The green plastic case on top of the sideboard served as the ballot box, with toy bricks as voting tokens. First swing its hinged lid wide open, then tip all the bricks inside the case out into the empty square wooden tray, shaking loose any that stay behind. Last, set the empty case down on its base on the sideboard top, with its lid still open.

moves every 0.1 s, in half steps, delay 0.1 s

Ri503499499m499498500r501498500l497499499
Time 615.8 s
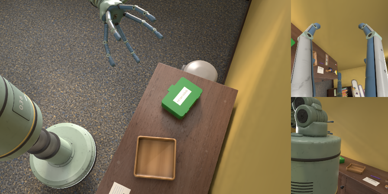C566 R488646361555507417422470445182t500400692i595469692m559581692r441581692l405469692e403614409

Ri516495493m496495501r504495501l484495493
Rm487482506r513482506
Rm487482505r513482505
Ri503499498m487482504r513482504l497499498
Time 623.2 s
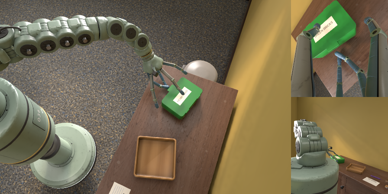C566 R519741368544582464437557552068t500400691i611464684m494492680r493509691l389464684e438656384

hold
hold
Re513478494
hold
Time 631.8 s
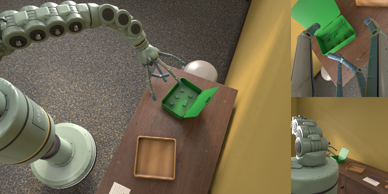C566 R516727371550577459440564548081t500400691i611464684m483477658r493509691l389464684e432643388

R507560492
R512564486
R516546484
R519526483503500499500
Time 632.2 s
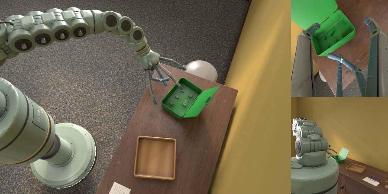C566 R517737369549577459440564548081t500400691i611464684m483477658r493509691l389464684e435653387

R521516484e519506483
R519508483
R519502483
R512500491
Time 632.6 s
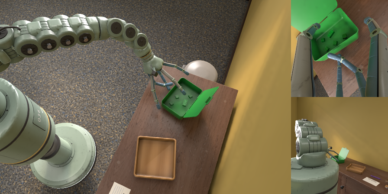C566 R521740365549577459440564549081t500400691i611464684m483477658r493509691l389464684e438655384

hold
hold
hold
hold
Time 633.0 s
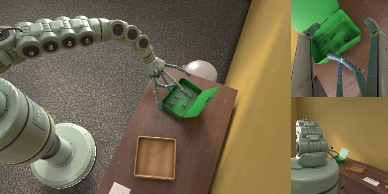C566 R522740365550577460440564549081t500400691i611464684m483477658r493509691l389464684e439655384

hold
hold
R502498501
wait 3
Ri484505507l516505507
Ri483505507l515505506
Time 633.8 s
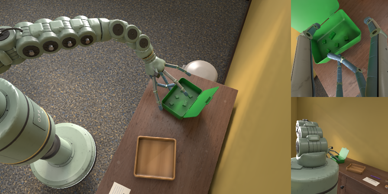C566 R523740365550577460440564549081t500400691i607465686m483477658r493509691l392465686e439655384

Ri479507508l521507508
Ri479507507l521507507
Ri479507506l521507506
Ri479507505l521507505
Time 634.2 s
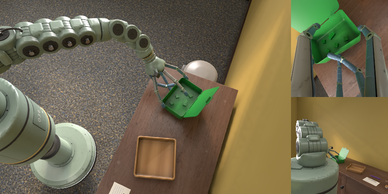C566 R523740365550577460440564549081t500400691i589471693m483477658r493509691l410471693e439655384

Ri479507505l521507505
hold
hold
hold
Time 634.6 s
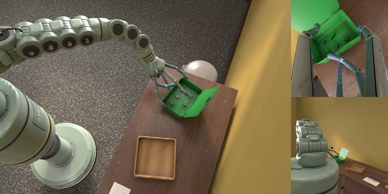C566 R523740365550577460440564548081t500400691i589471693m483477658r493509691l410471693e439655384

hold
R496470495
R494440487
R485416473500500504500
R477412459497500512500r501499500
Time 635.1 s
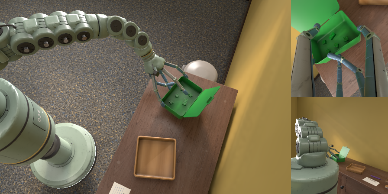C566 R521730362549577460440563548081t500400691i589471693m483477658r493509691l410471693e438644381

R471414446493498524500
R468420435490496533500r501498500
R465428424490494538500r502498500
R462434422491490536500r502497499
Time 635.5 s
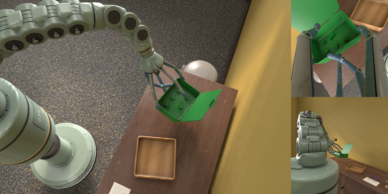C566 R513714349534584457426552543081t500400691i589471693m483477658r493509692l410471693e441624371

R458444416489488535500
R456450412487488534500
R453458409487486534500
R454460411487484534500
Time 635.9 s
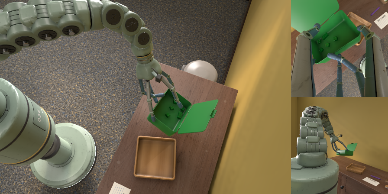C566 R503704331519587454412536531081t500400691i589471693m483477658r494509692l410471693e442612358

R452468410486484533500
R454474411484484532500
R454478411482484531500
R455482414482484531500
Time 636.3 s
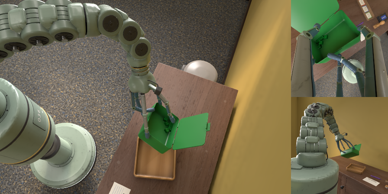C566 R492698313505584447403517516081t500400691i589471693m483477658r494509692l410471693e442606349

R457488418481484528500
R460494421480484527500
R462500430478482526500
R464502438475482523500
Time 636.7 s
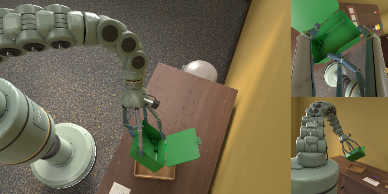C566 R483696296497576435400498502080t500400691i589471693m483477658r494509692l410471693e443606343

R465508445473482519500
R469512454472482516500r500501500
R473518463469484514500
R474520469469484510500r499501499
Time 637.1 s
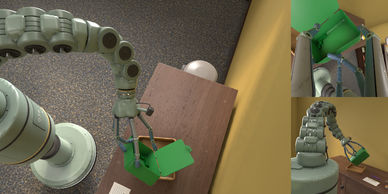C566 R476698284498561421402485491081t500400691i589471694m483477658r494509692l410471693e443612344

R478522478470484508500
R483522486471486506500
R488522493475488504500r500500501
R494516499478490501500
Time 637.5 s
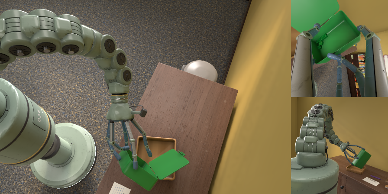C566 R473702280505543410404478484081t500400691i589471694m483477658r493510691l410471693e443623351

R496508500
R499506502496498500500
hold
hold
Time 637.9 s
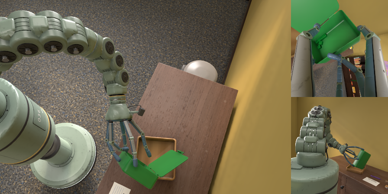C566 R472703280507538408404477483081t500400691i589471694m483477658r493509692l410471693e443627354

hold
R497502505493498500500
R497506512483494502500
R497510517478490501500
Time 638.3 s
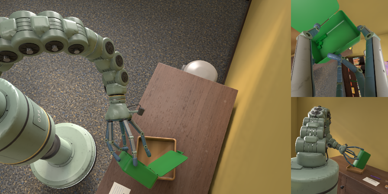C566 R472703281509533406405475482081t500400691i589471694m483477658r493509692l410471693e443630357

R497510517477490500500
R497506517475488499500
R497504517475488499500
R497500517477490500500
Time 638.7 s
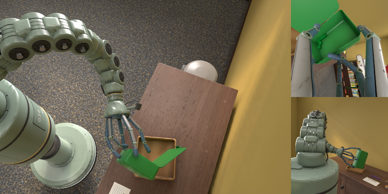C566 R472703285517516403406472479081t500400691i589471694m483477658r493509692l410471693e441642366

R495500516477490503500
R496496514478492501500
R498494511481494501500
R503496511485496503500
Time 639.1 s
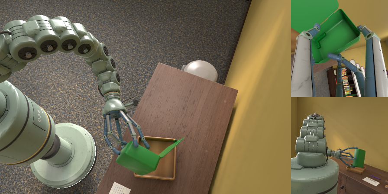C566 R472702287522502403408467478081t500400691i589471694m483477658r493509692l410471693e438652371

R501496510485496503500
R500492512485496503500
R502492513484496504500
R505492512485498505500
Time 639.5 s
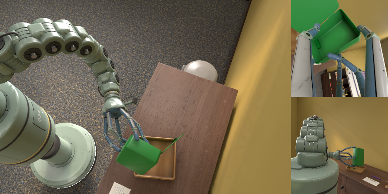C566 R473700290525492404410462480081t500400691i589471694m483477658r493509692l410471693e437658374

R505492512485500505500
R503490511486500504500
R502492508489500503500
R503494506494500503500
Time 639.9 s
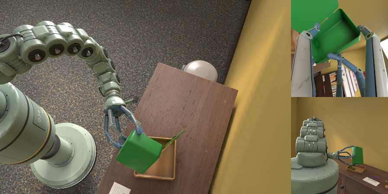C566 R473698292526484405411457483081t500400691i589471694m483477658r493509692l410471693e437662375

hold
hold
hold
hold
